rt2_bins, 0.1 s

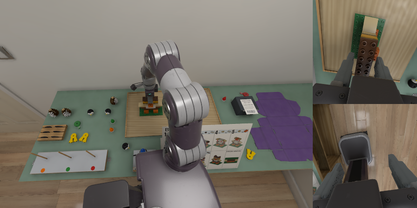R 306 -166 239, 0 0 -100, 0 -100 0, 94. L -5 580 151, 0 2 -100, -11 -99 -2, 44. Base. Head 81 57. Camera -49 71 866, 9 54 -84, 99 -16 0

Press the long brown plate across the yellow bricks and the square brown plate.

0 128 128 128 128 128 128 0 128 128 128 128 128 128 136 128 128 128 128 128
